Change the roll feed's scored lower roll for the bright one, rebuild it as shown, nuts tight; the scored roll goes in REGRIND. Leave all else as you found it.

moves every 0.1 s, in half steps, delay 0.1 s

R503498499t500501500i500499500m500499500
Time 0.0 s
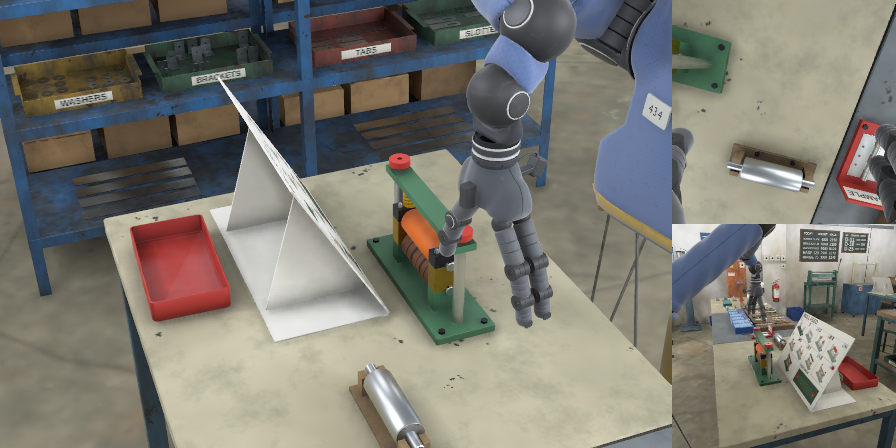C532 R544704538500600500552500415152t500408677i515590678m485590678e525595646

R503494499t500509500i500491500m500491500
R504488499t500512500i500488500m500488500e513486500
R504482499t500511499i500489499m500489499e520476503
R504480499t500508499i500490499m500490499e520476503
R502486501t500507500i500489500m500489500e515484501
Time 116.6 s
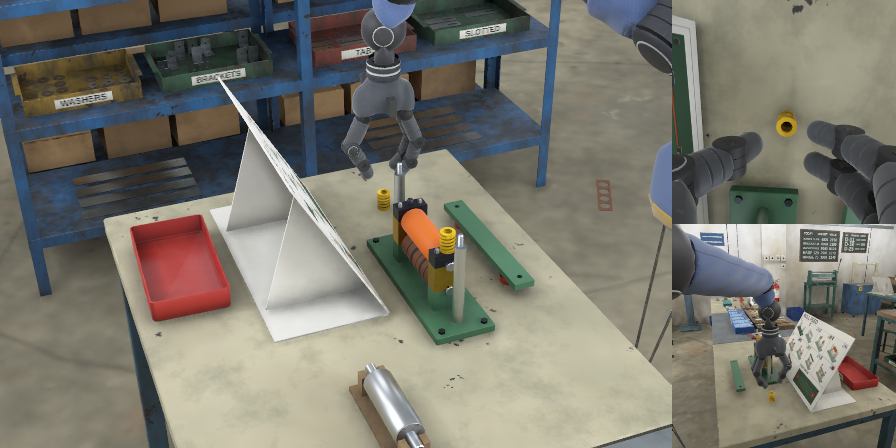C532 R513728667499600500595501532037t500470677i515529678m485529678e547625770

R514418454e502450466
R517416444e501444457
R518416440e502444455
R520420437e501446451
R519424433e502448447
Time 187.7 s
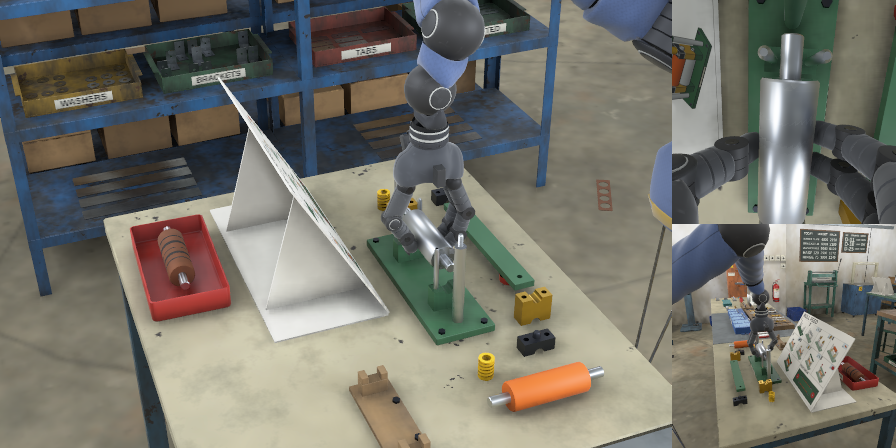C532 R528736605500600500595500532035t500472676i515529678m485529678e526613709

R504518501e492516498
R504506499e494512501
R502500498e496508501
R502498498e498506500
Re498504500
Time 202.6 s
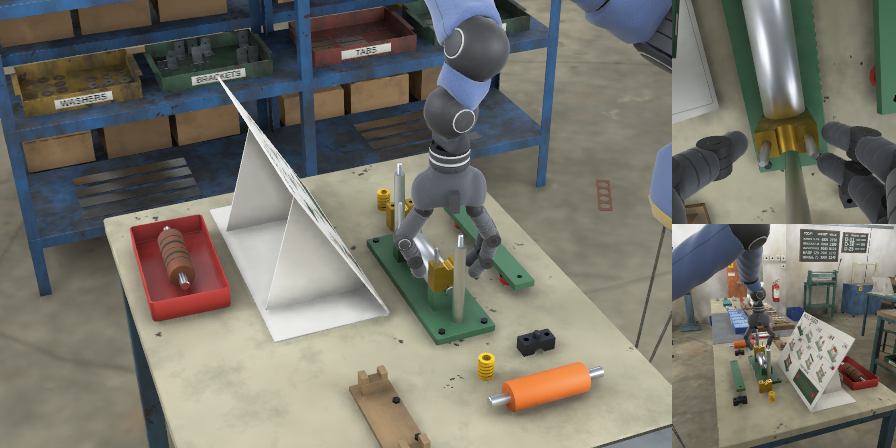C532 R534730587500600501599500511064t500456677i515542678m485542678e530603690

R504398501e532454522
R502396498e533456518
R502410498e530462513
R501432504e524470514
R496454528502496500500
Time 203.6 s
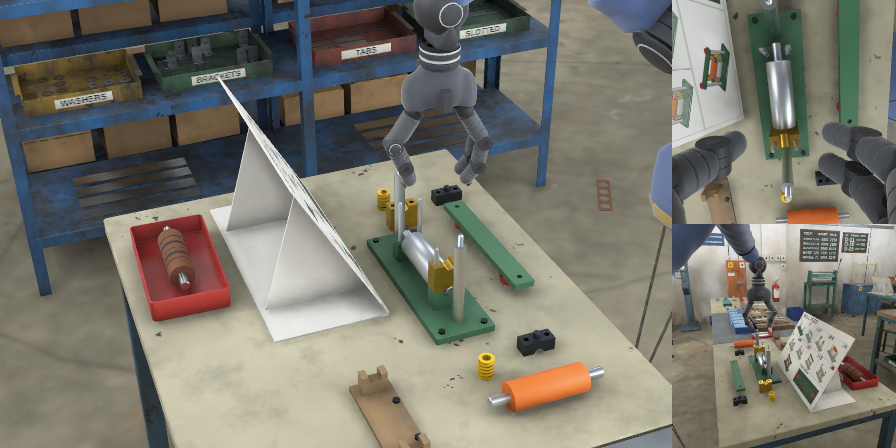C532 R530699607500600500598500521064t500456677i515543678m485543678e542593719

R483504603502488500500e515524596
R481504602502486500500e517528596
R481510604502486500500e518534594
R481520602502486500500e515540589
R484540589502486502500e507548577
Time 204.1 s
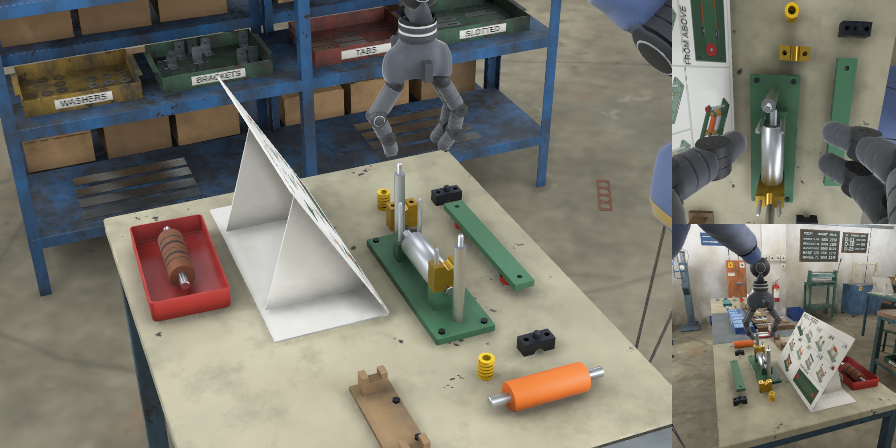C532 R523703639500600499594500534064t500456677i515543678m485543678e547601746

R487564575503488503500e498556563
R490584555504488501500e488556544
R494594536502486500500e481556531
R499594524502486502500e477554519
R500586518500488502500e480550516
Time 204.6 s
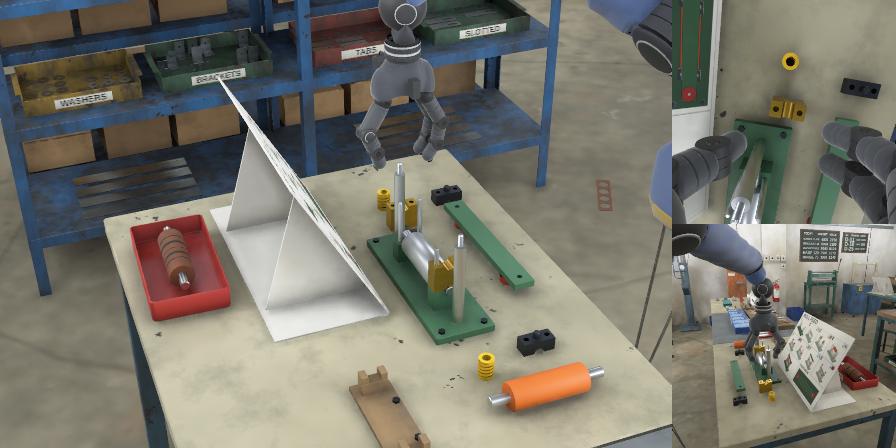C532 R520723653500600500589500545064t500456677i515543678m485543678e543616757

R502562511500492502500
R501538504500496502500
R502516500
hold
hold
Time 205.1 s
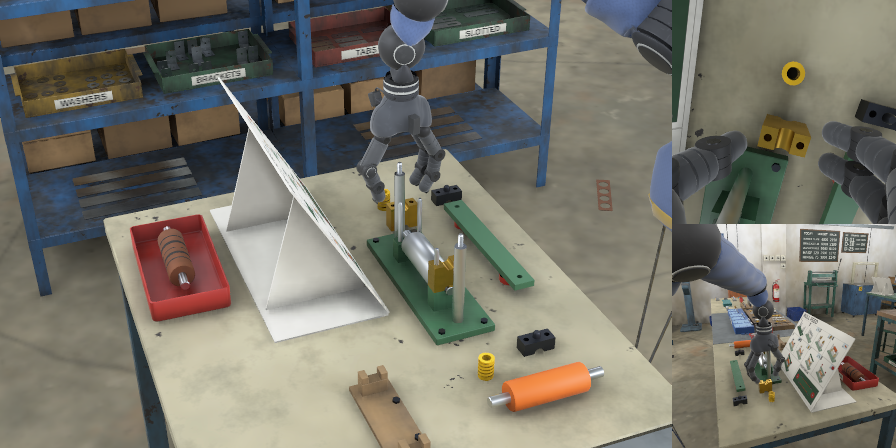C532 R520736655499600500587501550064t500456677i515543678m485543678e541621758

hold
hold
hold
R502506498
R502520498
R502534498
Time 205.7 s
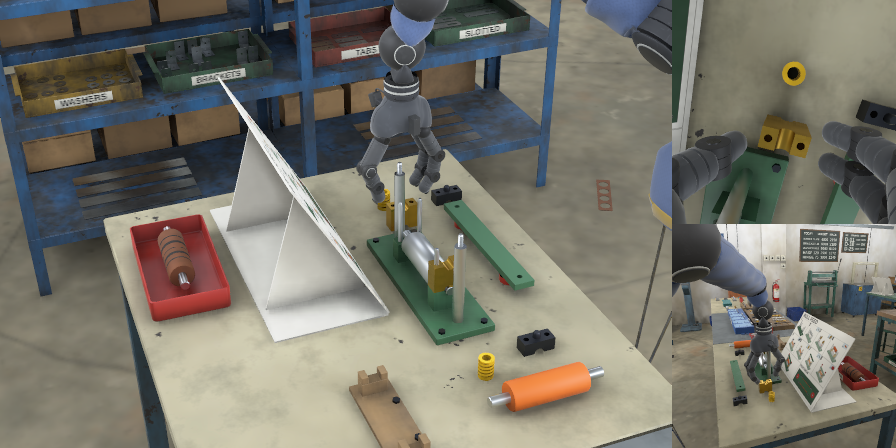C532 R520739655499600500587501550064t500456677i515543678m485543678e540622758

R502542498
R502534498e490516498
R504522499500500500500
hold
hold
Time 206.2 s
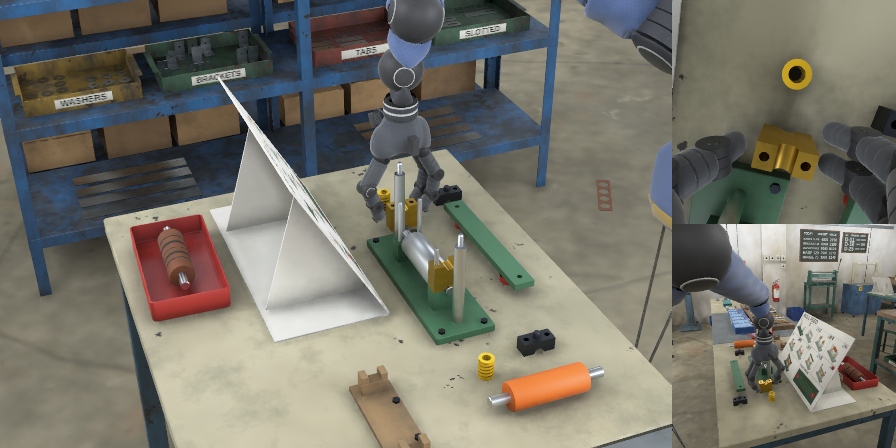C532 R520747655499600501587500550064t500456677i515543678m485543678e537625756

hold
R502498500
Rt500504500i500496500m500496500
Rt500512500i500488500m500488500
Rt500512500
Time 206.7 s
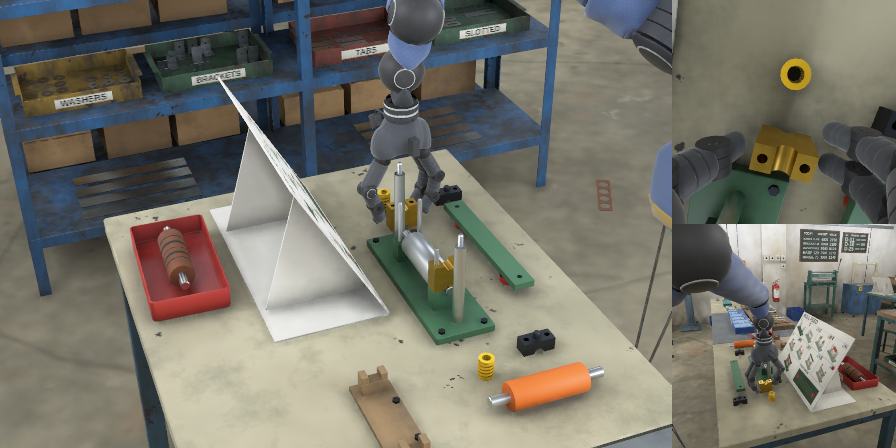C532 R520747655499600500587500550056t500460677i515539678m485539678e538625756

Rt500512500i500488500m500488500
Rt500499500i500488500m500501500
Rt500503499i500500499m500497499
Rt500508497i500500499m500493498
Rt500514496i500498498m500489497
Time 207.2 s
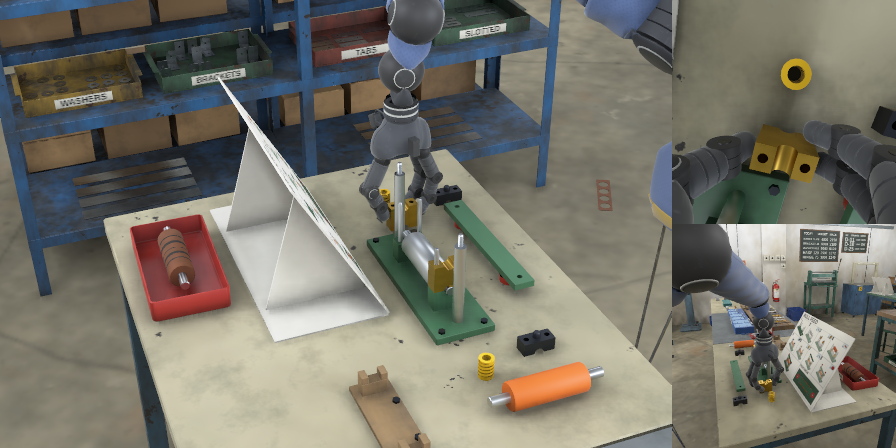C532 R520747655499600500587501550044t500465677i515527677m485535678e537625756

R502494498t500514496i500495498
R502484498t500513497i500495499m500488498
R503468497m500486497
R504440493i500498500m500484496
R503414486i500498500m500482496e520464500
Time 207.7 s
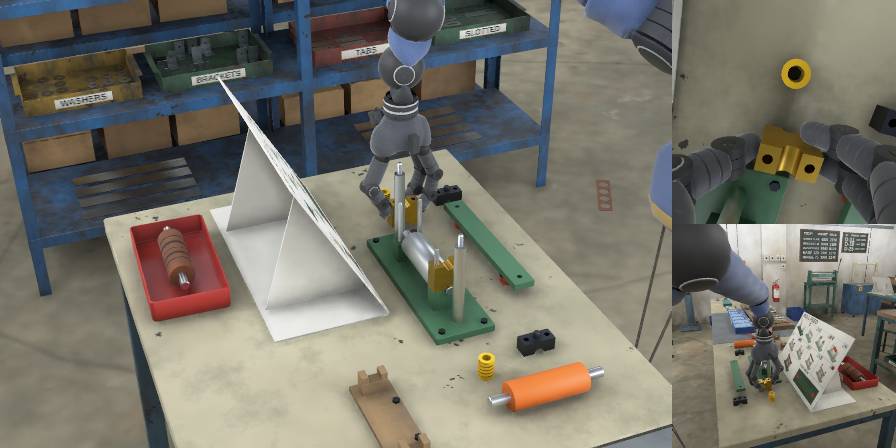C532 R520743655499600500587501550038t500469676i515523676m485537679e539623757

R504398480e524452493
R503394476e523452489
R501394476e522454486
R501396476e520454484
R503406478500498498500e520458484
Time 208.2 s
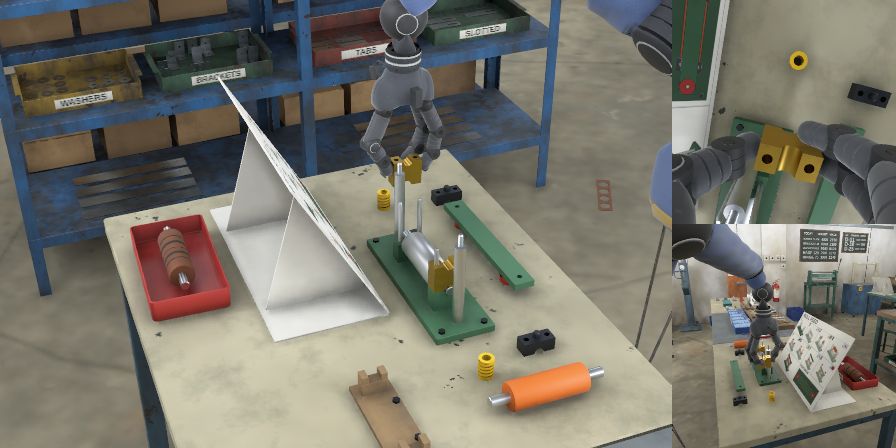C532 R520713649499600500587501550037t500469676i515521676m485537679e546608754

R503420478e516462483
R503442470e508470475
R503462458
R504482435
R504492417
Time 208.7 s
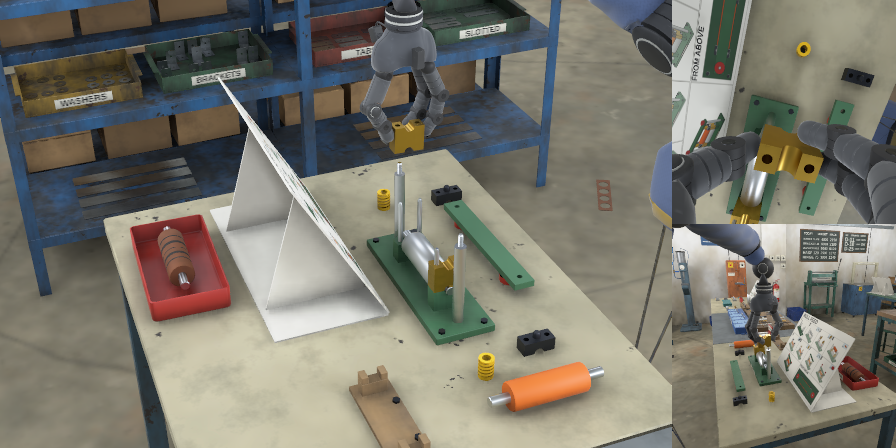C532 R520700638500600500586500550037t500469676i515521676m485537679e547599743

R505502423e478484434
R505512444
R505534470
R503550488
R501546496
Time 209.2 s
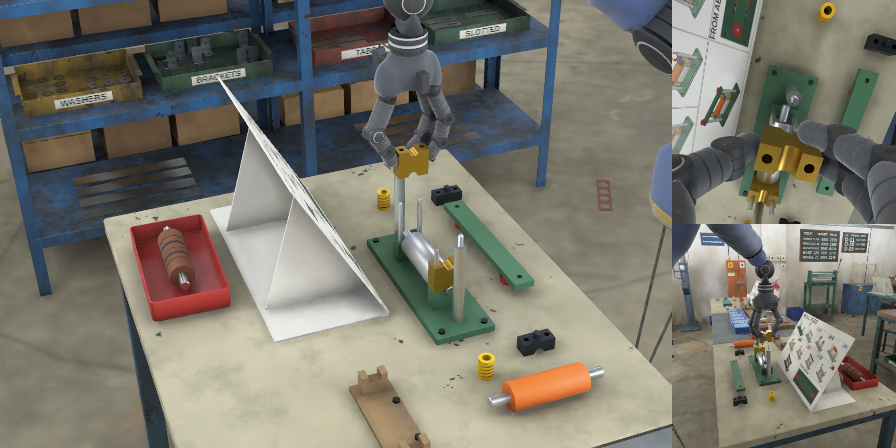C532 R521708625500600501586500550037t500469676i515521676m485537679e541599730

R502530498e487518501
R504512499e495508503
R504500499
hold
hold
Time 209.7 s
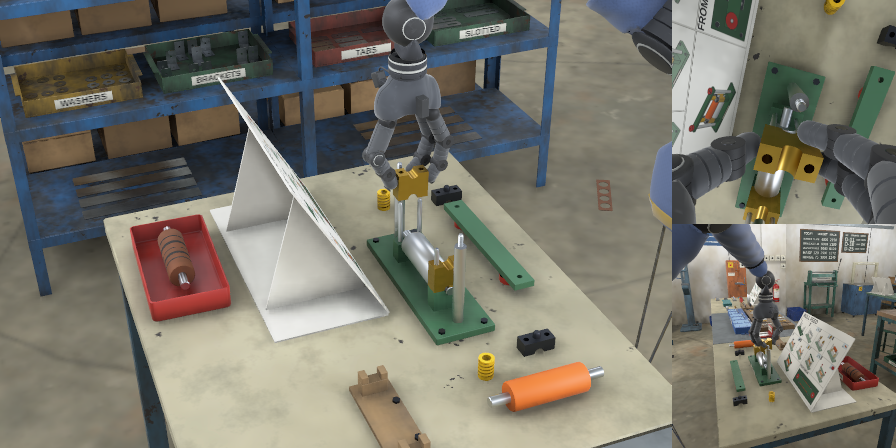C532 R521713624500600501586500550037t500469676i515521676m485537679e539601730

hold
hold
R502500500
R502506500
R502510500
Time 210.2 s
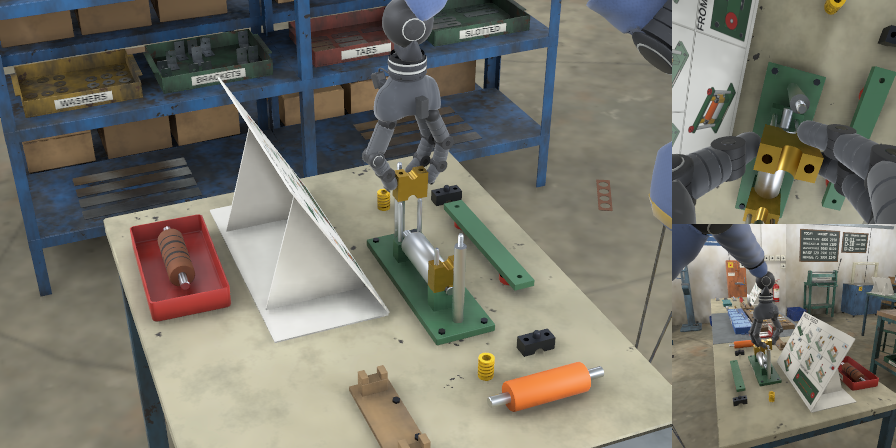C532 R521714625500600500586500550037t500469676i515521676m485537679e539602730

R502510498
R502508498
R504504499
R502500500
hold
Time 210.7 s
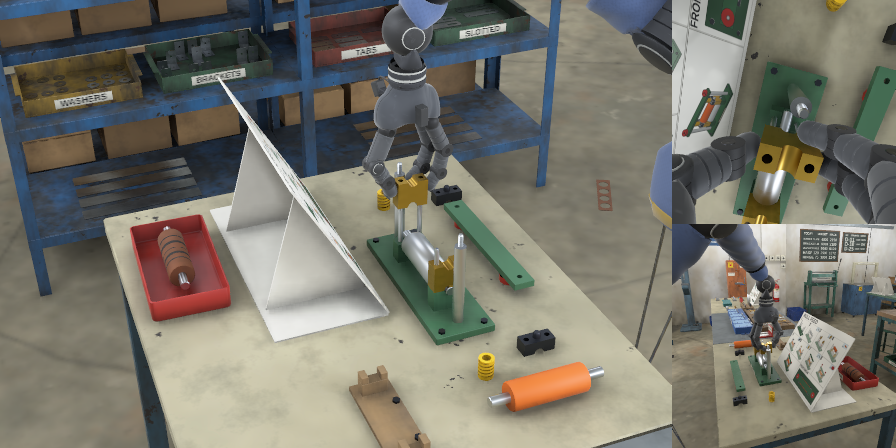C532 R521717625500600500586500550037t500469676i515521676m485537679e537603730

hold
hold
R502506498
R502518498
R502532498
